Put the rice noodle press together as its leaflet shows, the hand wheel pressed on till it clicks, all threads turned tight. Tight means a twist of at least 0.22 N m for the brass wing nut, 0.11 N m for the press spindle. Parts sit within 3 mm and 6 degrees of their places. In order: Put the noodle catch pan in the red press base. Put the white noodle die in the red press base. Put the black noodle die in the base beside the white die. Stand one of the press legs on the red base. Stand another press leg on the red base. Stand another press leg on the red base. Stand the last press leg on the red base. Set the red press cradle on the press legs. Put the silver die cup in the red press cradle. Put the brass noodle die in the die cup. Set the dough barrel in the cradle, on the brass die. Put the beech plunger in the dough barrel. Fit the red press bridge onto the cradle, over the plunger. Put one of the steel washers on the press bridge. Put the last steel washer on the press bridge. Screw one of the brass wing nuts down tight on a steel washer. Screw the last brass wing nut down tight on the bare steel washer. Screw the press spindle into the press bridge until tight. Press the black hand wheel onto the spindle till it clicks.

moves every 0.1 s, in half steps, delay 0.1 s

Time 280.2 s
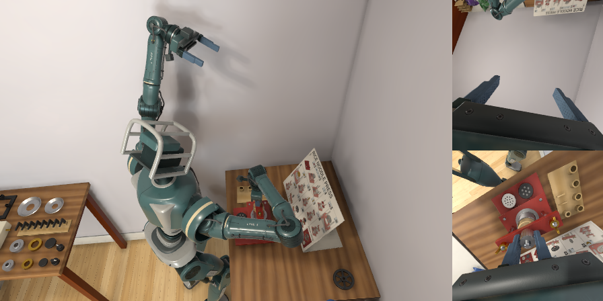C547 R506799443499600500521500598027e529736372 L472632485581539457543511590110e405677484

R500500500497608499500
R499500498498606501500
R499500498498606501500e498490501
R500500500498608501500
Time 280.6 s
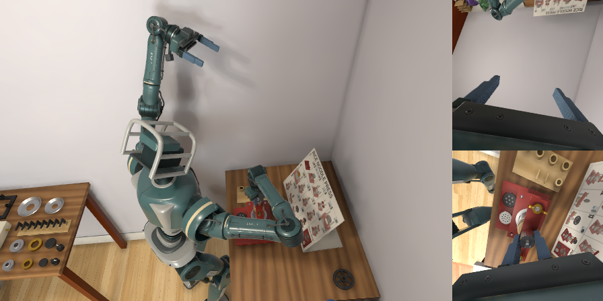C547 R506799443499600500589501546027e529735372 L472632485581539457542511590110e405677484

R500500500498608501500
R500500500498608501500
R500500500498608501500e499490503
R499500498498608501500
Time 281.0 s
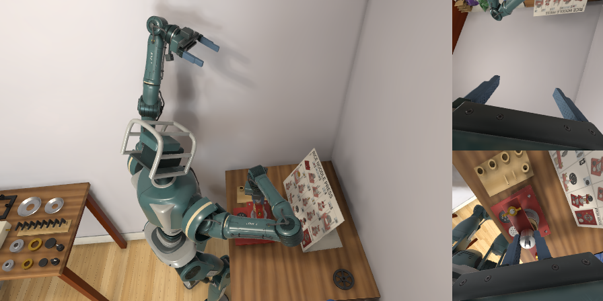C547 R506799443499600500595501470027e528734372 L472632485581539457542511590110e405677484

R499500498498608501500
R500500500499608503500e498492501
R500500500499608503500
R500502500498610501500
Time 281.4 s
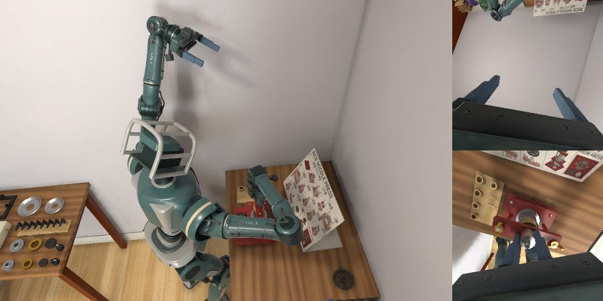C547 R506799443499600500547500412027e528732372 L472632485581539457542511590110e405678485

R500502500500610500500
R500502500500610500500e497490499
R500502500500604500500
R500502500497568499500
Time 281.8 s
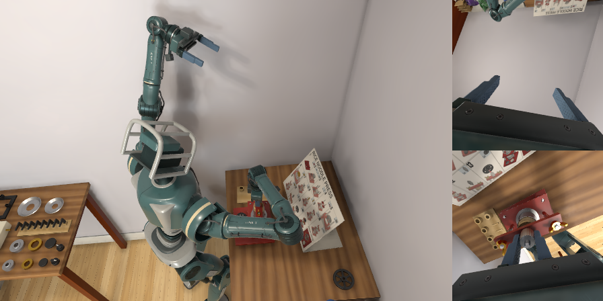C547 R506799443499600500471500404027e528731372 L472632485581539457543511590110e405678485

hold
hold
hold
R499502498500504500511
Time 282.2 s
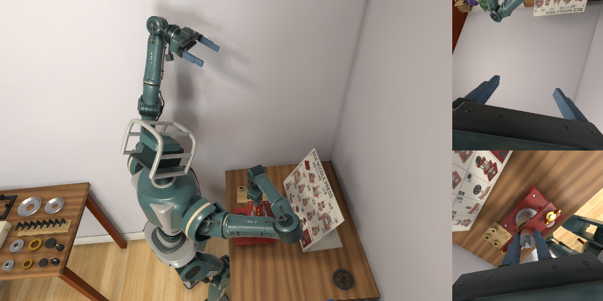C547 R506799443499600500445499416027e528730373 L472632485581539457543511590110e405678485

hold
hold
hold
R501488502
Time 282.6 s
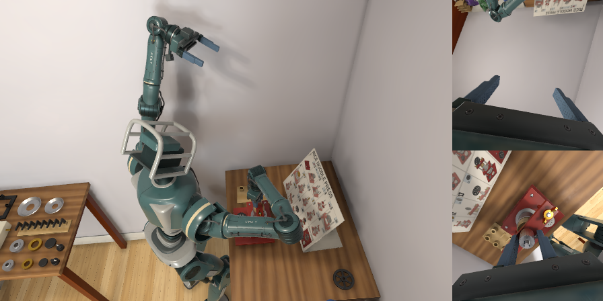C547 R506800443499600500444499417038e528730373 L472632485581539457543511590110e405678485

R501470502
R509450496
R525440486
R552450474500498500540
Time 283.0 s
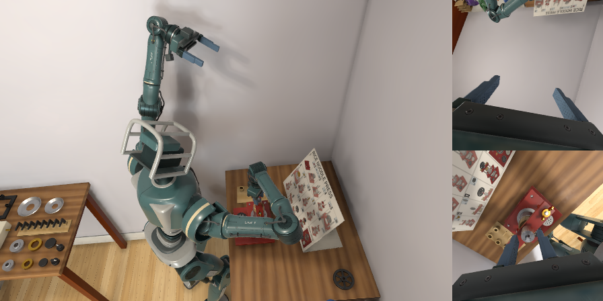C547 R507792443499600500444499417038e527729371 L472632486581539457543511590110e405678485

R578476464500496500540
R597496457500498500540e484524446
R602502453498498501540
R602502453500498500540
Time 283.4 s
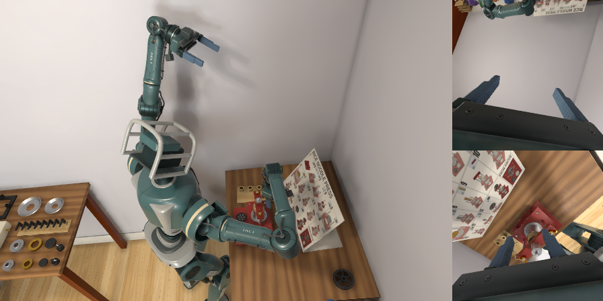C547 R524787435499600500445499417062e524732361 L473632485581539457543511590110e405678485

R602504453499498498539
R601504451499498498500
R601502450
R596502443499498498500
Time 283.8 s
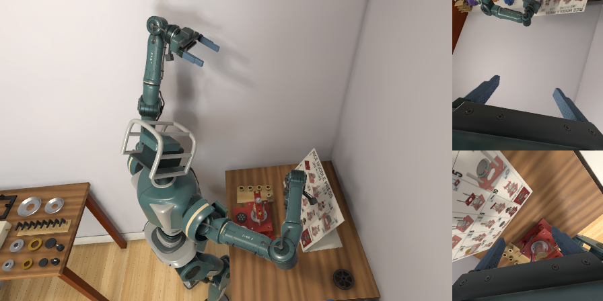C547 R545788424499600500446499416098e521737354 L472632485581539457542511590110e405678485

R589504435
R580504423499498498500
R570502414499498498500
R564504408499498498500
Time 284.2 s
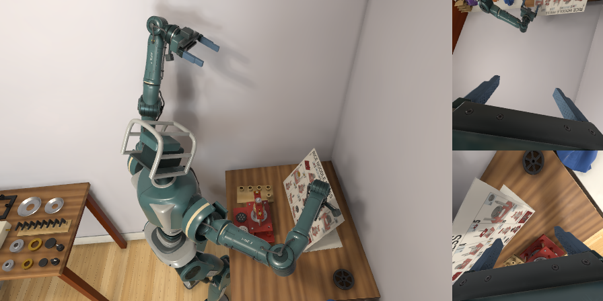C547 R563788409499600500447499415106e520741350 L472632486581539457543511590110e405678485

R559504405499498498500
R557514406499496498500
R554528411
R551552425500498500500
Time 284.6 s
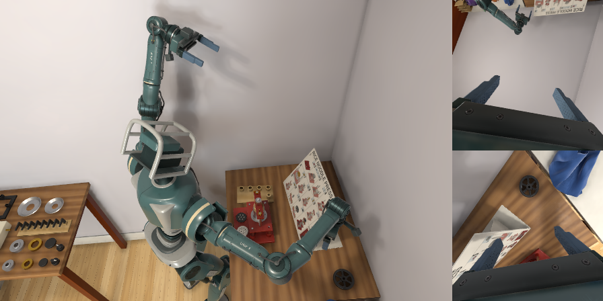C547 R575791389499600500449500414106e516745345 L472632485581539457543511590110e405678485

R547574442e501502504
R541592457499498498500
R536598470
R531606475499498498500
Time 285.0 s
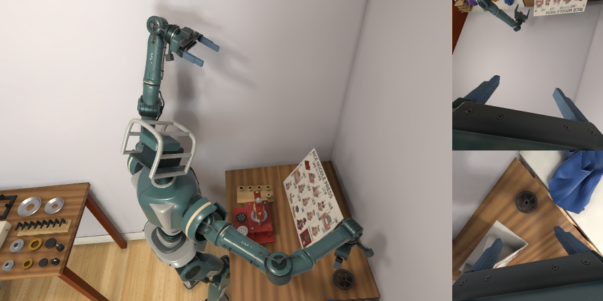C547 R584804378499600500450500413106e517746345 L472632486581539457543511590110e405677484

R533606479
R531602480499498498500
R528596483501496497500
R521580488
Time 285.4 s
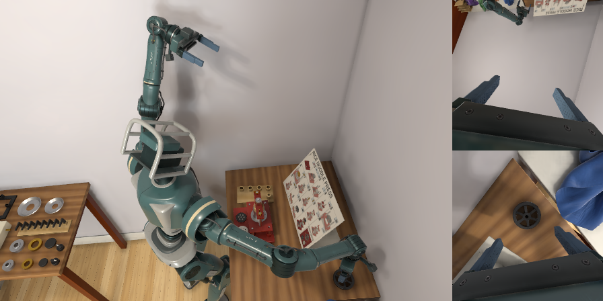C547 R591828372500600500452500412106e522749352 L472632485581539457542511590110e405677484

R511554494
R504530500
R501512502
hold
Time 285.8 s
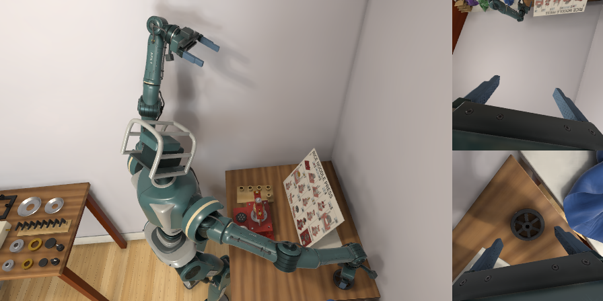C547 R593839370500600500453500412106e525753358 L472632485581539457542511590110e405677484

hold
R502514499
R503532497
R503550497
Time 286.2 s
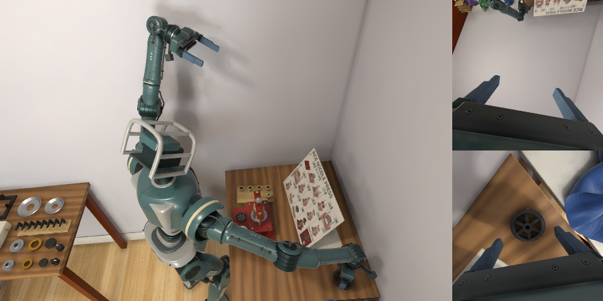C547 R593840370501600500453501412106e525754359 L472632485581539457543511590110e405677484

R504556499
R502548499
R502532499500500500500
R500516500
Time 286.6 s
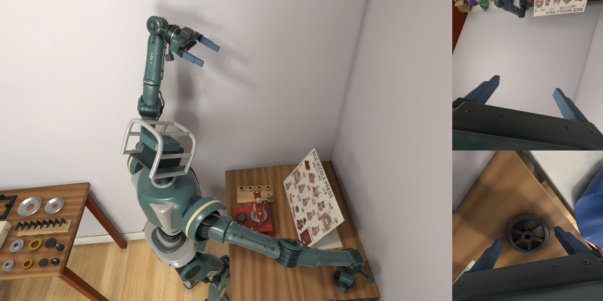C547 R594851370500600500453500412106e527760364 L472632485581539457542511590110e405677484

R500508500
hold
hold
hold
R500500500500500500460
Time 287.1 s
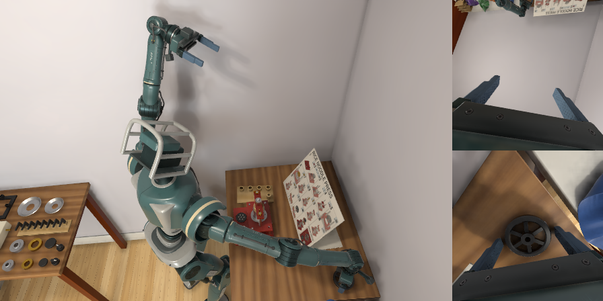C547 R594853370500600500453500412106e527762366 L472632485581539457542511590110e405677484

R500500500500500500460
R500500500500500500460
R500500500500500500460
R500500500500500500490
